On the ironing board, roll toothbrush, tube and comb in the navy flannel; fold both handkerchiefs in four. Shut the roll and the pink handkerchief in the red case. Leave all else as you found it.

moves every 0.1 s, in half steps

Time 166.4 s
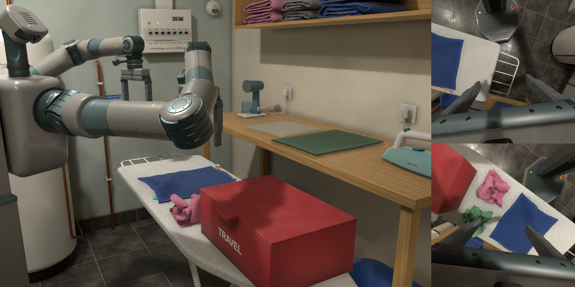C515 R485580540500600500422500563128e480547463 L417573650500600500422500563128e343513691

R498498499 L496498499
hold
R496498501 L496498501
L496498501
L495498503 B500500499
R497498503e504512509 B500499498
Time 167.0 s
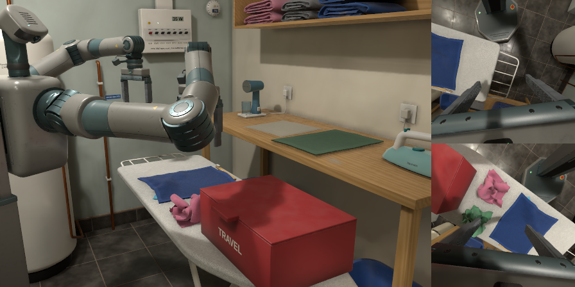C515 R485580540500600500422500563128e481549464 L417572651500600500422500563128e343513691

R497498503e505510511 L492498502
R497498505500498500500e513522520 L492498502500498500500 B500499498
R496500507e512520518 L491500504 B500499497
R496498509e513518520 L489500507
R496498509e511510518 L489498507 B499499497
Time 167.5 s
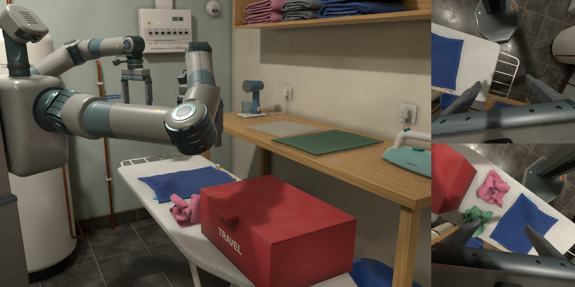C515 R486580540500600500422500563128e482551465 L418573650500600500422500563128e343513691

R495498512500498500500e512506514 L487498507500498500500 B499499497
R495496512e511506518 L487498507 B500499496
R495498514e512504518 L487496507 B500498496
R495498515500498498500e513504520 L488500511500498500500 B500498496
R495498515e512500518 L488498509 B499498496
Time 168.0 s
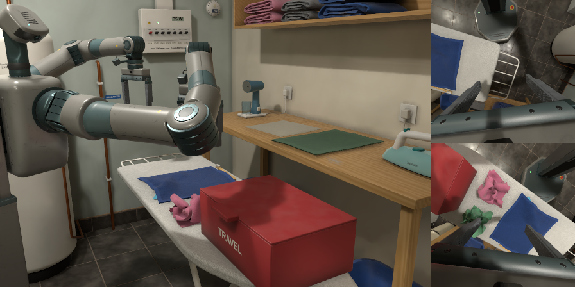C515 R486580540500600500422500563128e483551465 L418573650500600500422500563128e344513691

R494498516500496498500e513502520 L484498510500496498500 B500498495
R492496516e513502520 L482498511 B500498495
R494498518e508490515 L482498512500496500500e489508507 B500498495
R494498520500498500500 L485500514e489504505 B499498494
R495496522500496500500 L482498512500496500500 B499498494
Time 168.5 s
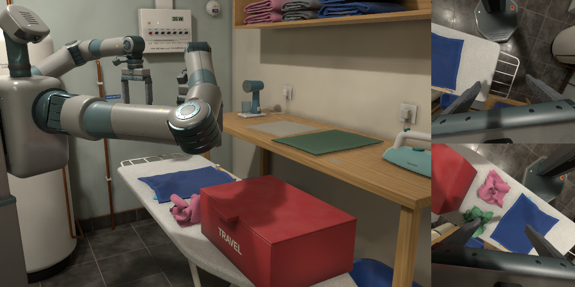C515 R486580540500600500423500563128e484550464 L418573650500600500422500563128e344513692

R494498520 L480498513 B499498494
R493498522500496500500e512500524 L479498513 B499498494
R493498524e511498520 L479498515500496500500 B500497493
R494498526502496500500 L479498515 B500497493
R494498526 L481498515500496500500 B500497493
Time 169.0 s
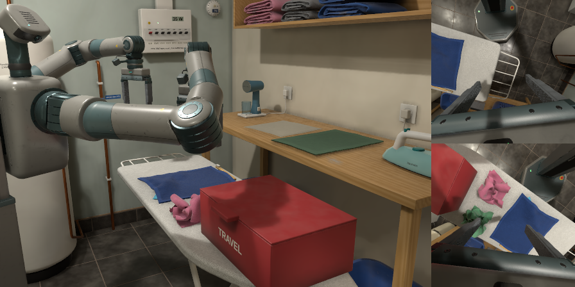C515 R486580540500600500422500563128e486550464 L418573650500600500422500563128e344513692

R494498526500496500500 L479498517500496500500 B499497493
R492496527500496500500 L478498518500496500500 B499497492
R492496527500496500500 L476498518500496500500 B499497492
R492498527500496500500e515498529 L476498518500496500500 B499497492
R493498530500496500500e516498531 L476500518500496500500 B499497492
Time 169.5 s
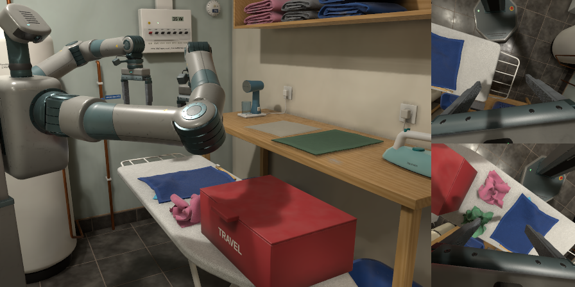C515 R486580539500600500423500563128e487550464 L418572650500600500422500563128e345514693

R493498530500494500500e514494532 L476500518500496500500 B499497492
R491498531e518502533 L476500518500496500500 B500497492
R491496531500494500500e517500535 L474498521500494500500 B500497491
R493496530 L476496520 B499497491
R493498532500496500500 L474498521500494500500 B499497491
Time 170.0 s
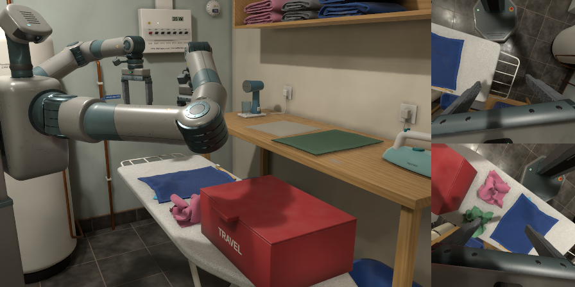C515 R486580539500600500422500563128e489550464 L418573650500600500422500563128e345515693

R491498531500496500500 L472498519 B499496491
R491498533500494500500 L472498521500496500500 B499496491
R492498535500494500500 L475500523500496500500 B499496491
R492498535 L473498523500494500500 B500497490
R492496535502496500500 L473498523500494500500 B499497490
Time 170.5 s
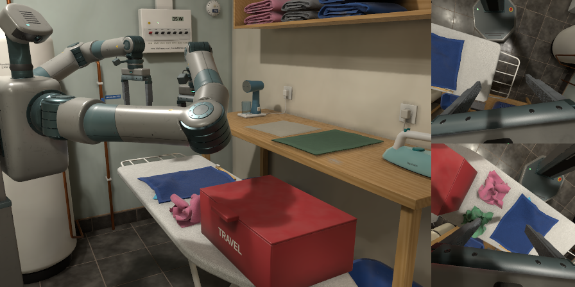C515 R486580539500600500423500563128e491550464 L418573650500600500423500563128e346516694

R492498535502494500500 L473498523500494500500 B499496491
R492498535 L470498522500494500500 B499496491
R491498533500494498500 L472498519 B499496490
R492498537 L472500521500496500500e469500509 B499496490
R492498537500494500500 L471500524500496500500 B499496490
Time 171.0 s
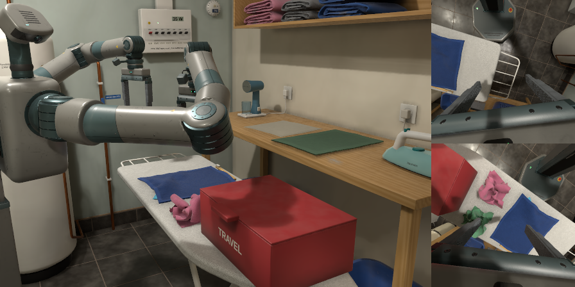C515 R486579539500600500423500563128e492550464 L418573650500600500423500563128e346517694

R492498537500494500500e515498536 L471498524500494500500 B500497490
R492498535500494500500e513494538 L471498524500494500500 B499497490
R490498535500494500500 L471498524500494500500 B499496491
R490498535 L471498524500494500500 B499496491
R492496535500494500500 L472498521 B500496490
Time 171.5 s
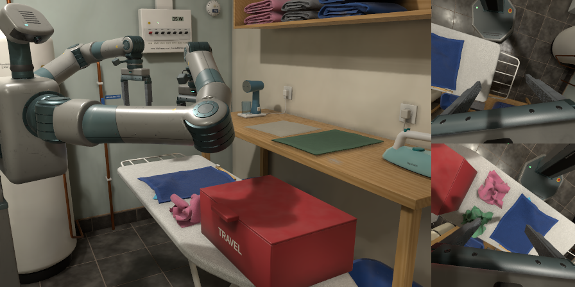C515 R485580539500600500422500563128e493549464 L418572650500600500422500563128e346517694

R494498536 L475498523500494500500 B499496490
R492498537500494500500 L473500523 B499496490
R492498535 L472498521500494500500 B499497490
R491498533502494500500 L470498522 B499497490
R492498535 L472498521500494500500 B499496491
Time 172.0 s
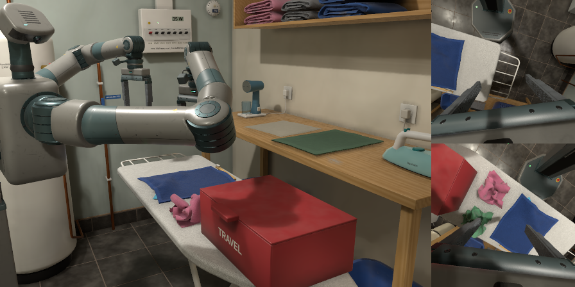C515 R485580539500600500422500563128e494549464 L418573650500600500423500563128e346518694

R491498533500494500500 L473498523 B499496491
R493498532 L474498521502494500500 B500496491
R493498532500494498500 L474498521 B499497490
R492498535 L474498521500494500500e473500507 B499497491
R491498533500494500500 L474498521 B499497491
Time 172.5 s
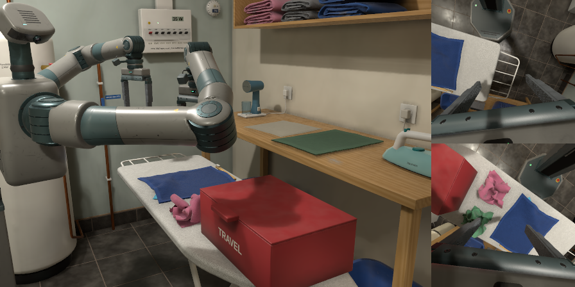C515 R486580539500600500422500563128e494549464 L418573650500600500422500563128e346520694

R491498531 L474498519500494500500 B500496491
R493500530500496500500 L476500520 B499496491
R495500530500496500500 L478500518500496500500 B499497492
R493498530502494500500 L476498518500496500500 B499497492
R493496530 L474498519500496500500 B500497492
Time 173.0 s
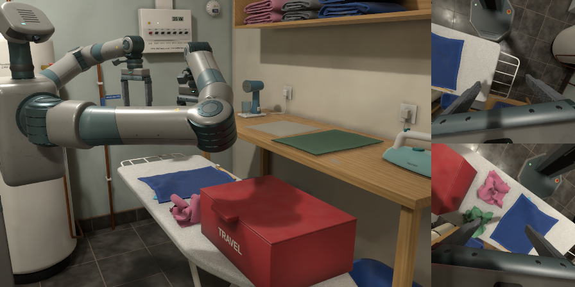C515 R485580540500600500422500563128e494549464 L418572650500600500422500563128e346520694

R492498529502496500500 L476500518500496500500 B500497492
R494498526500496500500 L478498518500496500500 B499497492
R494498526500496500500 L479500517500496500500 B499497492
R494498526500496500500 L477498516500496500500 B499497493
R494498526500496498500 L479498515500496500500 B500497493
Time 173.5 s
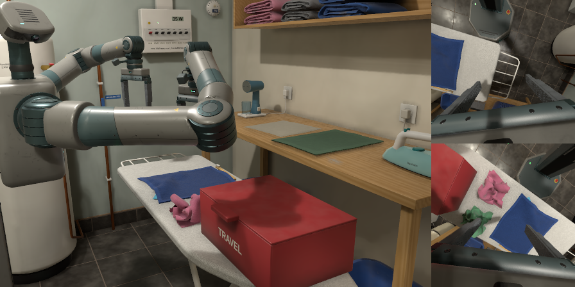C515 R485579540500600500422500563128e495549464 L417573650500600500422500563128e346522694

R496498526500496500500 L479498515500496500500 B499497493
R495498524500496500500 L481498515500496500500 B499498493
R495498522500496500500 L480498513500496500500 B499498494
R493498520 L480498513500496500500 B500498494
R494498520500496500500 L482498512500496500500 B500497494
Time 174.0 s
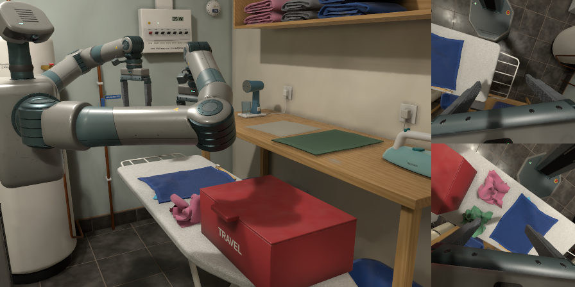C515 R485579540500600500422500563128e494549464 L417573650500600500422500563128e346523694

R496500519 L484498512 B500498494
R496498517 L486498512500496500500 B500498495
R494498518502498500500 L484498510 B499498495
R494498518 L484498510e488500501 B499498495
R495498515500496498500 L485498508502498500500e488498501 B499498495
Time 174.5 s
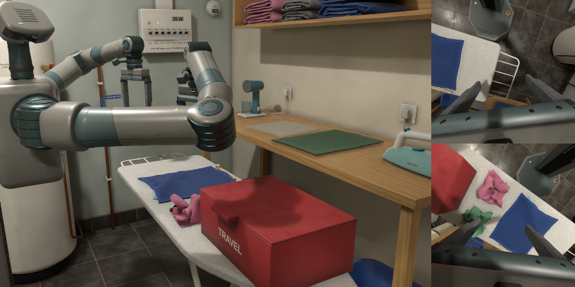C515 R485579540500600500422500563128e494549464 L417573650500600499422501563128e346524693

R497498513 L488498509 B500498496
R497498513 L490500509 B500499496
R497498513500498500500 L490498509500498500500 B500499496
R497498511 L489498507 B500499497
R496498509502498500500 L489498505500498500500 B500499498
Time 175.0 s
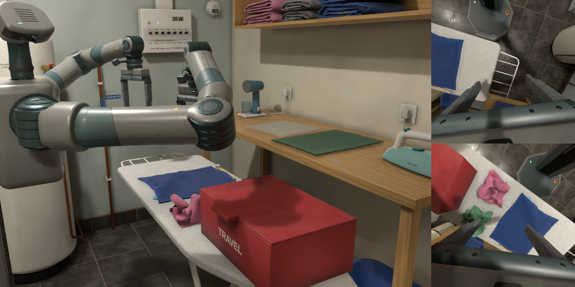C515 R485579540500600499422500563128e494549465 L417573651500600500422500563128e346524693

R498498507 L491498504500498500500 B500499497
R498500507 L493498504
R498500507500498500500 L493498504 B500499498
L494498501500498500500
R497498505 L494498501 B499499498
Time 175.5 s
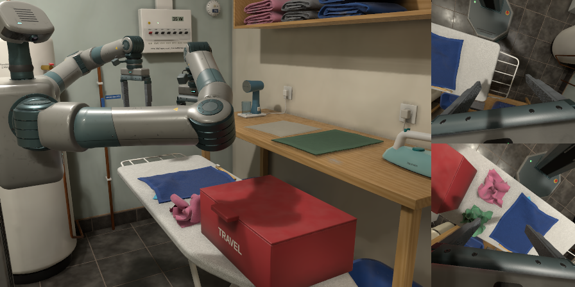C515 R485580541500600500422500563128e494549465 L417573651500600500422500563128e346525693

hold
L496498499
hold
R498498500
hold
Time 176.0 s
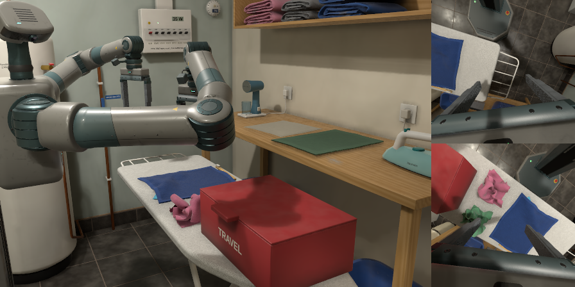C515 R485579540500600500422500563128e494549465 L417573651500600500422500563128e346525693

L498498499
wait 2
R500500500500504500500e500496500 L505500495500498500500
R502504501500510500494e499490496 L510504491500494500494
R507508504500518502500e498480490 L521510487498490500500
R510512508500524502494e497474488 L528516481498486500495
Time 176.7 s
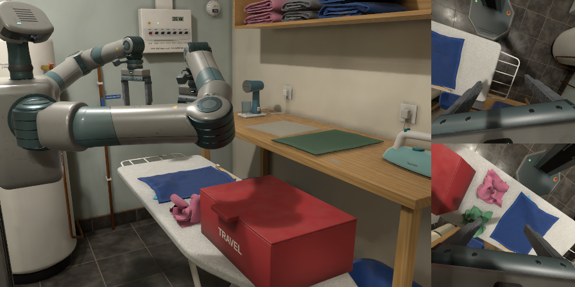C515 R486580541500600500425500566122e494547464 L418573650500600500420500561122e347525692

R513516511500532502500e496464491 L538520477498482500500
R515518513500536502495e496462491 L545522473498480500495
R517520512501540504500e496466491 L550524469498478499500
R517520512501542504495e496468491 L552526469498476499494
R518522514501542504500e495466497 L552528469498476499500
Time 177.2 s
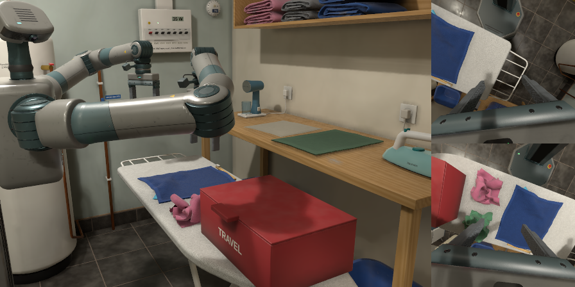C515 R489584544498600500443499582106e493540462 L427578645500600498413501549106e356524691

R518522514500542502494e496468499 L552526469498476500495
R518520516502542501500e498482500 L552524469496476499500
R518520516502544501495e501496504 L552526469496476499495
R518522514501542504500e502504510 L552526469496476499500
R516522515501542504495 L553526471498476499494
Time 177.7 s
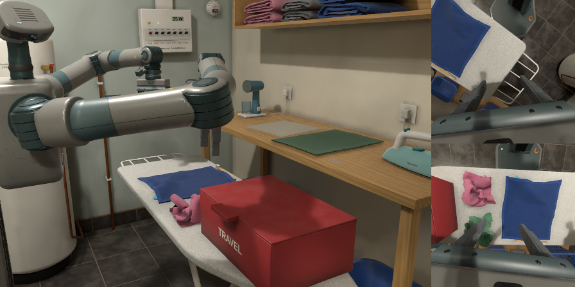C515 R492588547496600501466497594095e492536462 L437583640500600496407502536096e367525688

R518522514501542504500 L552526469498476500500
R518520516500542502494 L553526471498476500495
R518522516500542502500 L550526469498476499500
R518522516500542502495 L552526469498476499494
R516522517501542504500 L550526469496476499500
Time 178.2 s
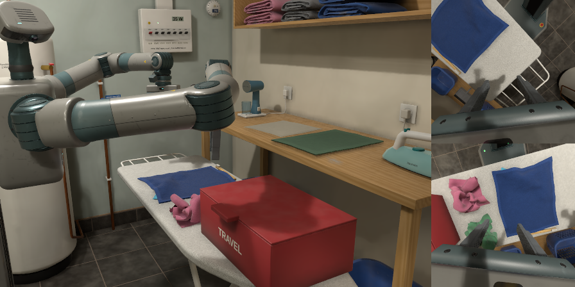C515 R497593550494600503498497600079e493538464 L448589633501600494402502518079e377526684

R516520517503544503494 L553526471496476499495
R518520516501542504500 L553526471496476499500
R518520516500542502495 L553528471498476499495
R518520516500542502500 L552526469498476500500e551508473
R516522517500542502495 L553526471498476499494e553508471
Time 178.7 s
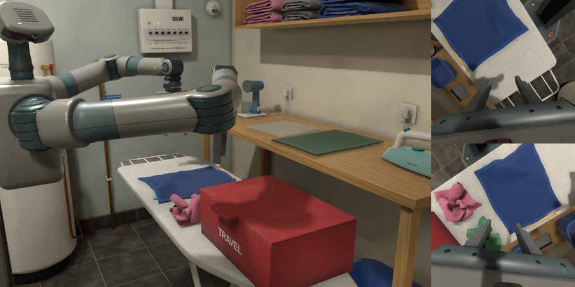C515 R501598554493600505527497596068e494541466 L459595628502600492400502501069e387529680

R518520516500542502500 L553526471498476499500e551508471
R518520514501542504494 L552526469498476499495
R518520516501542504500 L551526471496476499500
R518522516501544504495 L550526469496476499494
R518522516500544502500 L551526471496476499500
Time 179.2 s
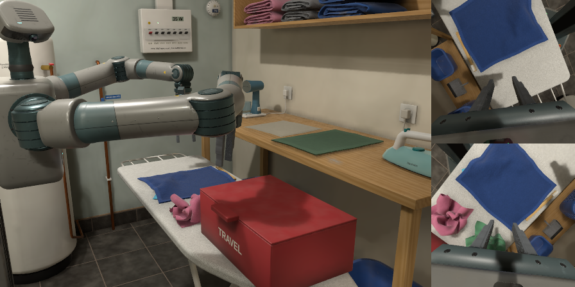C515 R505602557492599508553498584052e494543468 L470600622503599490401501485052e396530675

R518522516500542502494 L553526471498476500495
R516520517500542502500 L553526471498476500500
R516520517500542502495 L553526471498476499495
R518520516500542502500 L553526471498476499500
R518520516502542501496 L551526471498478499496
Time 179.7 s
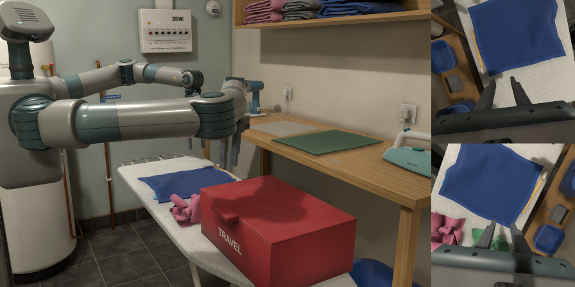C515 R509607560493599510576499565041e495545470 L481606616504599489405500469042e405534668

R516520517502538501500e502504516 L547524472498478499500
R513518513500534502500e501506514 L541520476498482499500
R511512512500528502500e501504514 L533516482498484499500
R508508508500520502500 L523510486498488499500
R503504505500512502500 L512506491
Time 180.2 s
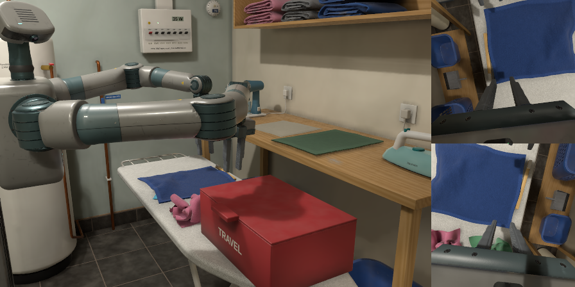C515 R512610563494599512588500547037e495546472 L489610612506599488410500457038e411536663

L505502495500496500497
L500500498500500500497
hold
hold
hold
hold
